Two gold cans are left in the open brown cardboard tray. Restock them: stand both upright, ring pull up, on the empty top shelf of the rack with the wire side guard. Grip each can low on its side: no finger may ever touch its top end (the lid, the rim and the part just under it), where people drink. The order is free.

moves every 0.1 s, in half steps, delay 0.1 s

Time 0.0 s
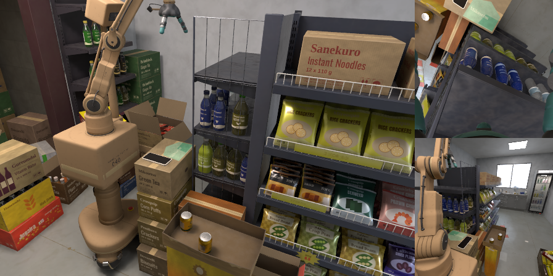C526 R451529632500600500540500592133t500420620i570540620m430540620e380545623

hold
R487508495t500504500i497498500m503498500
R468526488t500507500i494496500m506496500
R456550475500504500500t500510500i492495500m508495500
R463572463500506500500t500510499i491495499m509495499
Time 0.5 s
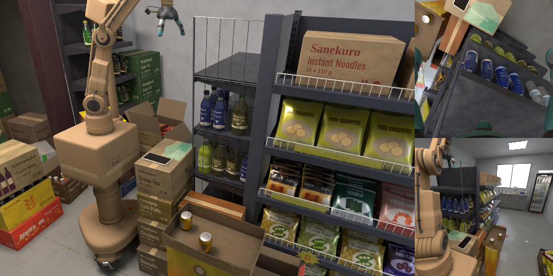C526 R447534630500600500540500592129t500425620i565537620m435537620e368541622

R481586453500506500500t500511499i491495499m509495499
R495590445500508500500t500511500i491495500m509495500
R504590442500508500500t500502500i498499500m502499500
R513590441498508499500t500509500i488493500m512493500
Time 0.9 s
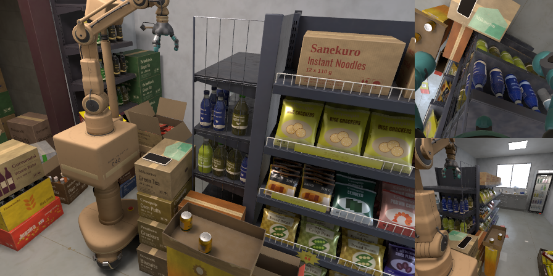C526 R443553619500600501545499589104t500438620i554531620m446531620e346538619

R520590441498510499500t500503500i498499500m502499500
R521590442498510499500i498499500m502499500
R521588442500508500500
R521588442500508500500
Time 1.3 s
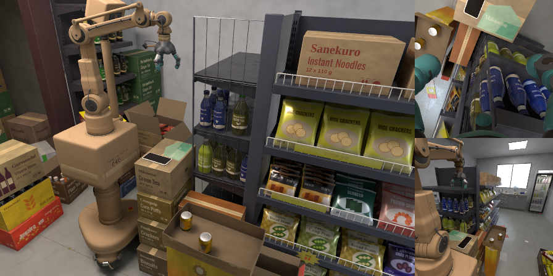C526 R448573606500600501551499586096t500442620i550529620m450529620e341538620

R522590440497510501500
R522588440497510501500
R521588442498508499500
R521588442498508499500
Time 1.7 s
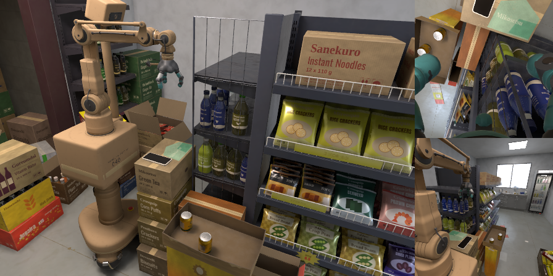C526 R452593593500600501557500582096t500441620i551529620m449529620e346538619

R520590441500510500500
R522590440500510500500
R522588440498508499500
R521588442498508499500
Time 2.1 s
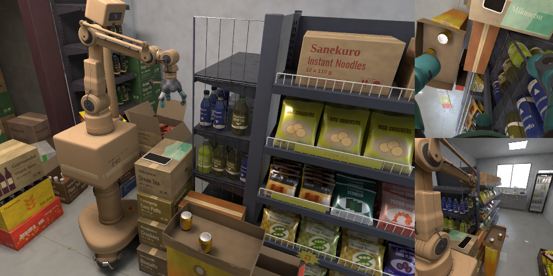C526 R457613580500600501562499579096t500441620i551529620m449529620e355538616

R521588442500510500500
R521588442500510500500
R521590442498508499500
R521590442497508501500
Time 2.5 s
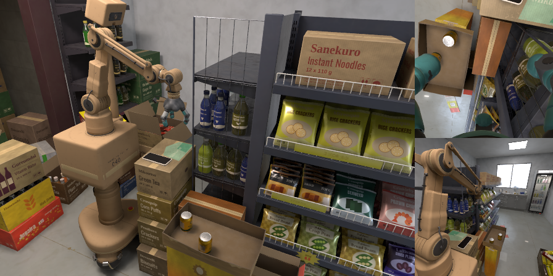C526 R462633567500600501567499574096t500441620i551529620m449529620e368541609

R522588440499510502500
R522588440500510500500
R520588441500508500500
R521588442498508499500
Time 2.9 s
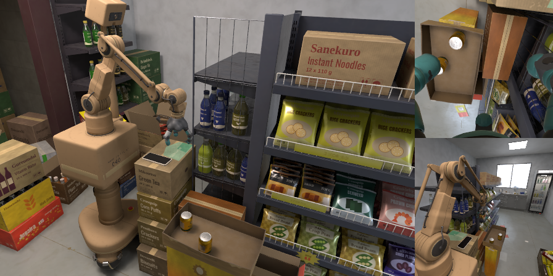C526 R467653554500600501572500569096t500441620i551529620m449529620e383548599

R521590442498510499500
R521590442500510500500
R520588441500508500500
R521588442498508499500
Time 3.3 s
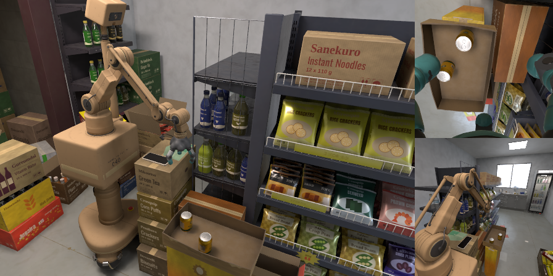C526 R472673542500600501577500564096t500441620i551529620m449529620e396560588

R521588442498508499500
R521584444500508500500
R519578449500508500500
R516568457500508500500
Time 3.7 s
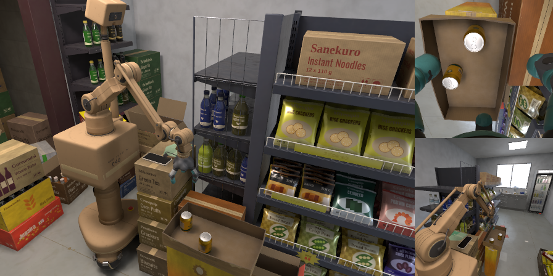C526 R476692529500600501580500559096t500441620i551529620m449529620e406576578

R514558462498506499500
R511548466498504499500
R506534477500504500500
hold
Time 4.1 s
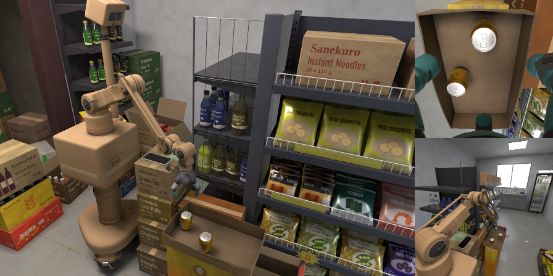C526 R479704521500600500583500556096t500441620i551529620m449529620e411589571

hold
R499498502
hold
R500504500
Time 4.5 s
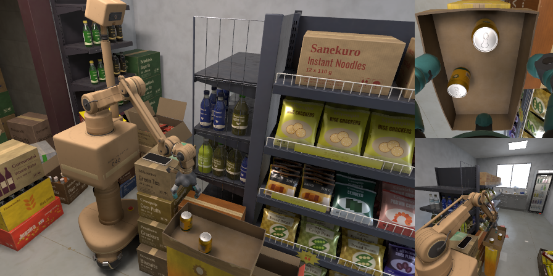C526 R479705521500600500583500555096t500441620i551529620m449529620e411591570

R500512500e500514500
R500528500e499528502
R500542500e503540499
R500546500e502544501
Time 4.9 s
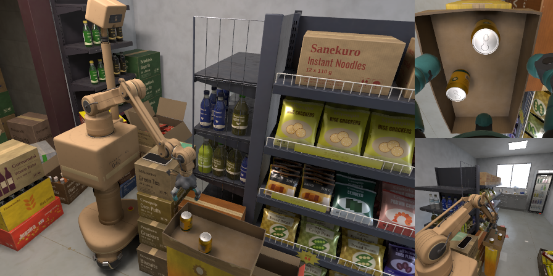C526 R479710521500600500583500555096t500441620i551529620m449529620e412594570

R500540500e500540500
R500532500e499534502
R499530502e497532501
R499534502e499536502
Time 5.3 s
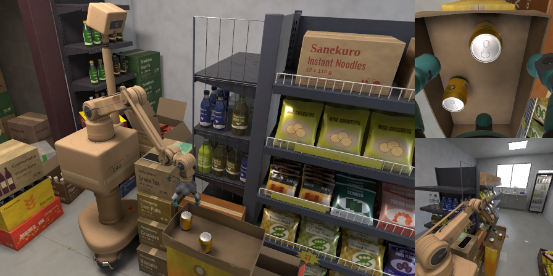C526 R479718521500600500583500555096t500441620i551529620m449529620e412603570

R500540500e500542500
R498542499e500542500
R498540499e500540500
R500536500e500538500
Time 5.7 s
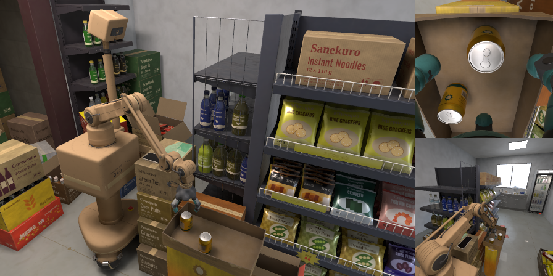C526 R479727521500600500583500555096t500441620i551529620m449529620e412612570

R500530500e499534504
R500516500e497520503
Re497508501
hold
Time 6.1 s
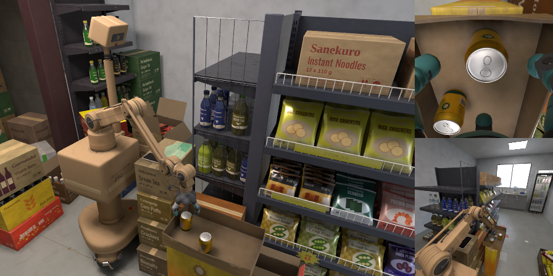C526 R479732520500600500583500555096t500441620i551529620m449529620e412618570

hold
R499502502
R499514502
R500526504
R500532504
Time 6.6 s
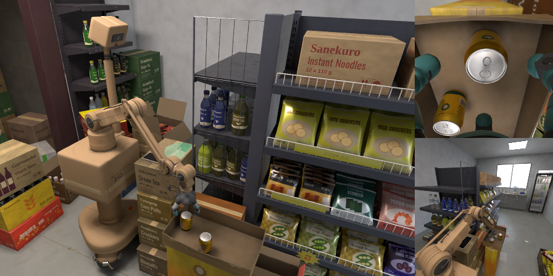C526 R479734521500600500583500555096t500441620i551529620m449529620e412619570

R500532504
R499544504500498500500
R499556502
R500560500
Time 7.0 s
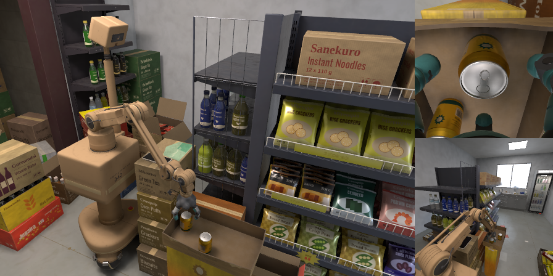C526 R479742522500600500583500556096t500441620i551529620m449529620e414625569

R500554500
R500544500
R498534499
R498518499
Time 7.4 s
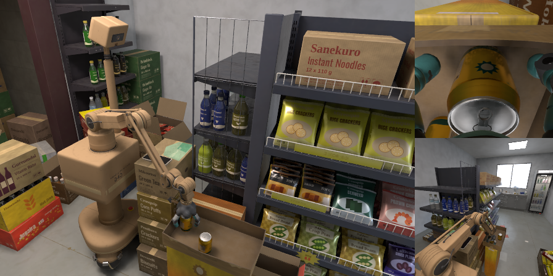C526 R480754522500600500583500556096t500441620i551529620m449529620e416634567

hold
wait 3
Rt500503500i498499500m502499500
Rt500505500i496498500m504498500
Rt500505500
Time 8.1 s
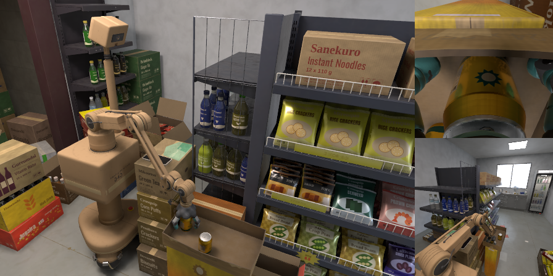C526 R479756522500600500583500556096t500442620i551529620m449529620e416636567

Rt500505500i496498500m504498500
Rt500505500i496498500m504498500
Rt500505500i496498500m504498500
Rt500505500i496498500m504498500
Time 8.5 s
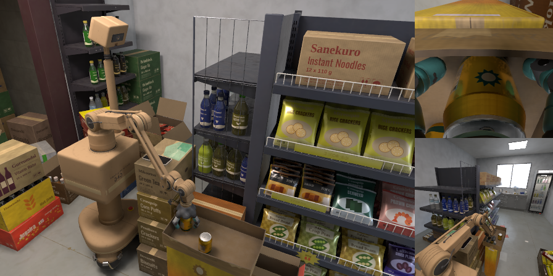C526 R479756521500600500583500556085t500448620i546527620m454527620e416636567

Rt500505500i496498500m504497500
Rt500505500i496497500m504497500
Rt500505500i495497500m505497500
Rt500505500i495497500m505497500
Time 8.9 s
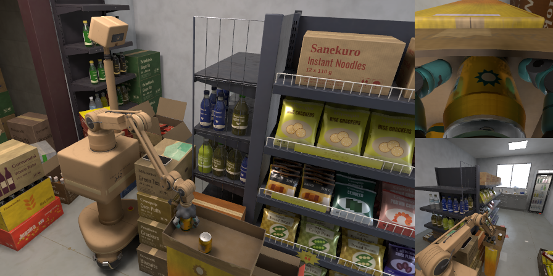C526 R479756521500600500583500556075t500454620i542524620m458524620e416636567

Rt500505500i495497500m505497500
Rt500505500i495497500m505497500
Rt500503500i495497500m505497500
Rt500499500i495497500m505497500
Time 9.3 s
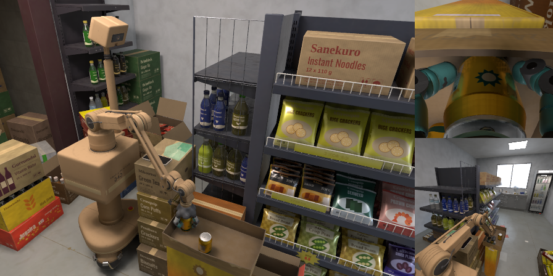C526 R479756521500600500583500556063t500459620i537521620m463521620e416636567

Rt500504499i495497498m505497498
Rt500511496i487493494m512493494
Rt500517493i481489490m519489490
Rt500518492i479488488m521488488
Rm520488489
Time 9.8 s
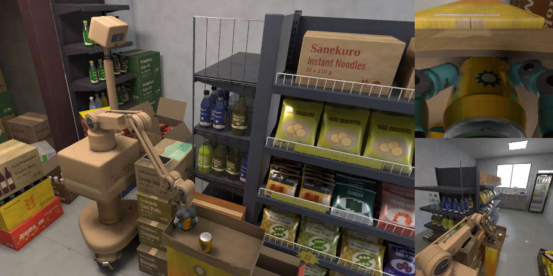C526 R479756521500600500583500556059t500461619i535520620m466520619e417636567

Ri480488489
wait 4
R499494502
hold
hold
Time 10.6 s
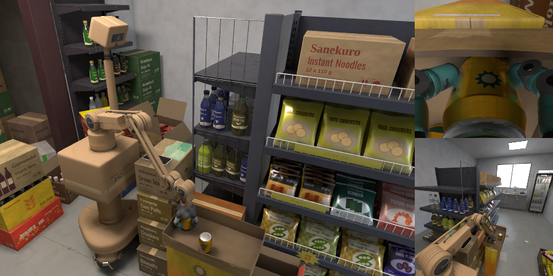C526 R479756522500600500583500556058t500461619i534520619m466520619e416636567

hold
R500496500
R500488500e500490500
R500480500e499480502
R498470499e500472500
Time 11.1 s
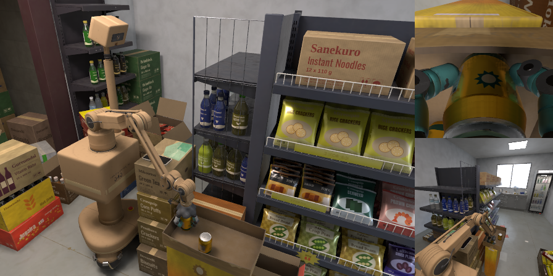C526 R479754522500600500583500556058t500461619i534520619m466520619e416635567

R498462499e498462499
R500454500e499454502
R499444502e499446502
R499440502e497442501
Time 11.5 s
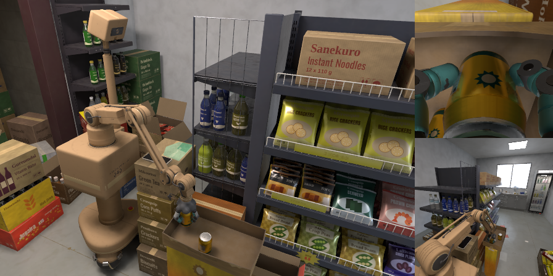C526 R479746522500600500583500556058t500461619i534520619m466520619e416627567

R500444500e497446501
R500450500e500452500
R500454500e500454500
R498454499e500454500
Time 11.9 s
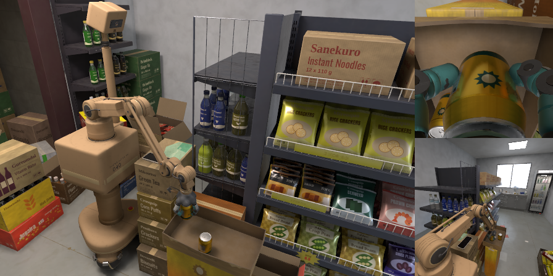C526 R479734522500600500583500556058t500461619i534520619m466520619e416616567

R498450499e500452500
R500454500e500454500
R499454502e500456500
R499456502e499456502
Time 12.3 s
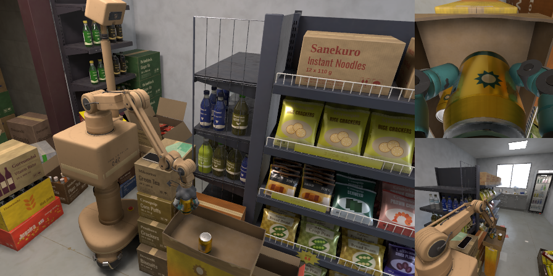C526 R479725521500600500583500556058t500461619i534520619m466520619e416606567

R500456500e500456500
R500454500e500454500
R498454499i481487490m520487489e500454500
R497450501i481487490m520487489e500452500
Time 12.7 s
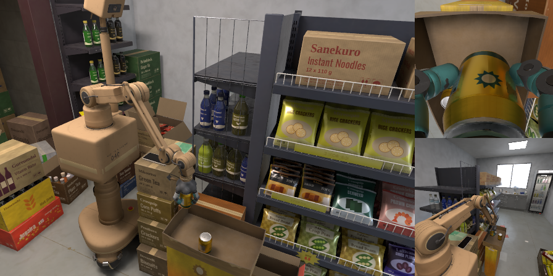C526 R479715522500600500583500556058t500461619i534520619m466520619e416597567

R499456502i481487490m520487489e499456502
R500456500i481487489m520487489e500458500
R500454500i481487489m520487489e500454500
R500452500i481487490m520487489e500454500
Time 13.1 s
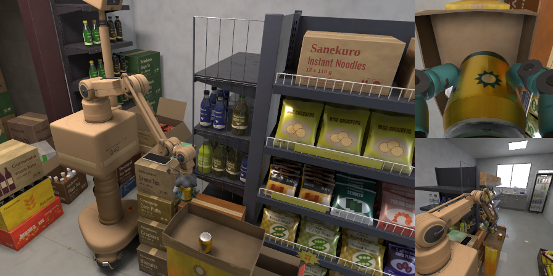C526 R479706521500600500583500556058t500461619i534520619m466520619e416588567

R499452502i481487490m520487489e500454500
R500456500i481487490m520487489e500458500
R498458499i481487490m519487489e500460500
R498462499i481487490m519487489e500462500
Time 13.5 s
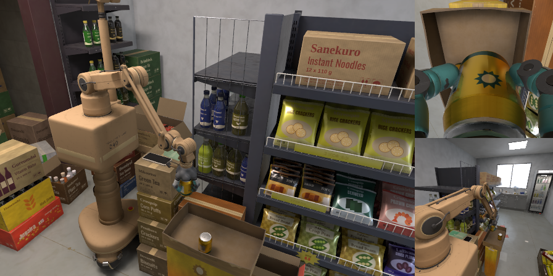C526 R479697522500600500583500556058t500461619i534520619m466520619e416578567

R499470502i481487490m519487489e503468499
R499478502i481487490m519487489
Ri481487489m519487489e500488500
Ri481487489m519487489
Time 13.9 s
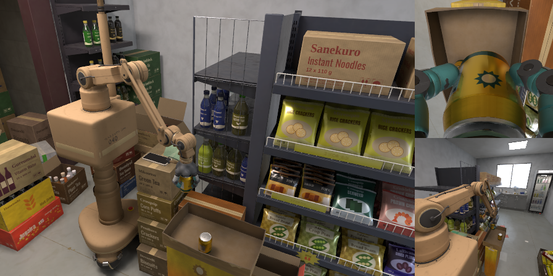C526 R479692522500600500583500556058t500461619i534520619m466520619e416572567

Ri481487490m519487489
Ri481487490m519487489
Ri481487490m519487489
R500494500i481487490m519487489
R496476505i481487490m519487489
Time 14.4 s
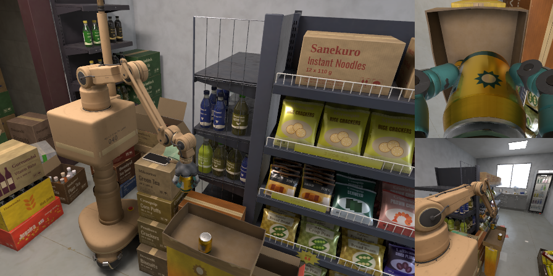C526 R479691522500600500583500556058t500461619i534520619m466520619e417571567

R490448509500502500500i481487490m519487489
R482422519500504500500i481487490m519487489
R478408530500508500500i481487490m519487489
R477404540500512500500i481487490m519486489
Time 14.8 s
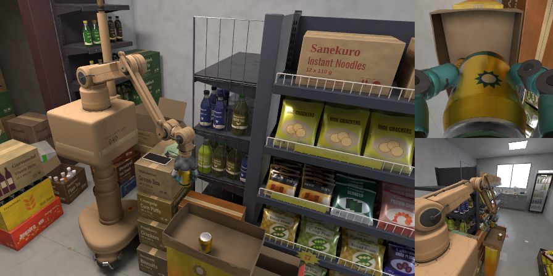C526 R478682524500600500584500555058t500461619i534520619m466520619e415562569

R477404551500514500500i481487490m519486489
R475408561500518500500i481487490m519486489
R475414568500522500500i481487490m519486489
R473422573500524500500i481487490m519486489
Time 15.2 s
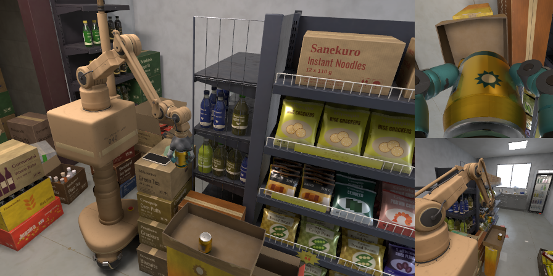C526 R472662534500600500589500545058t500461619i534520619m466520619e408541577

R473428580500528500500i481487490m519486489
R473432584500530500500i481487490m519486489
R474434588502530501500i481487490m519486489
R476436589502530501500i481487490m519486489
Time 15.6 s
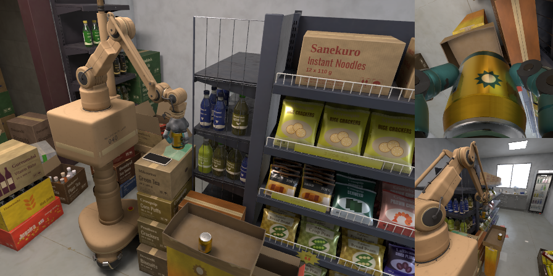C526 R467646551500600499597500526058t500461619i534520619m466520619e399525589

R476438589500532500500i481487490m519486489
R474438588500532500500i481486490m519486489
R474438588502532501500i481486490m519486489
R474436588503532499500i481486490m519486489
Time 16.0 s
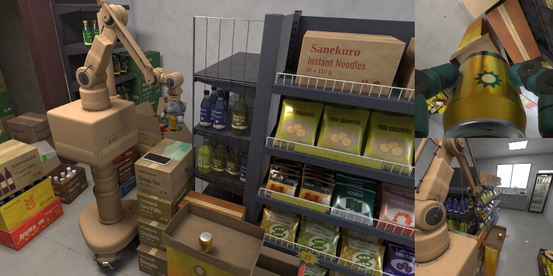C526 R461632571500600499600500502058t500461619i534520619m466520619e388513601

R476436589501532498500i481486489m519486489
R478436588500532500500i481486489m519486489
R481434587502532501500i481486489m519486489
R488430585502532501500i481486489m519486489
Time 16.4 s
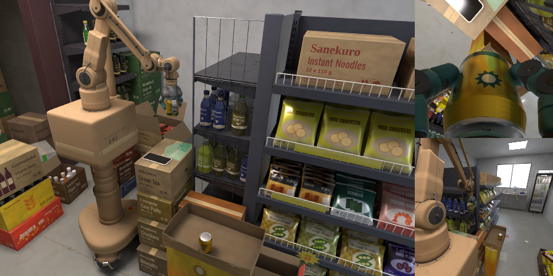C526 R456619590500600499598500478058t500461619i534520619m466520619e374505612

R493428583500532500500i481486489m519486489
R498424580500532500500i481486489m519486489
R503422578501532498500i481486489m519486489
R510420576503532499500i481486489m519486489
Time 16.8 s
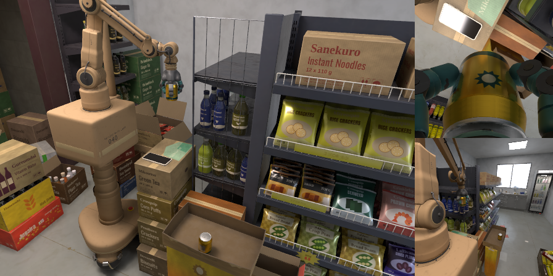C526 R454603609500600499589500455058t500461619i534520619m466520619e360502618

R514418573502532501500i481486489m519486489
R519416569500532500500i481486489m519486489
R526414567501532498500i481486489m519486489
R532414565501534498500i481486489m519486489
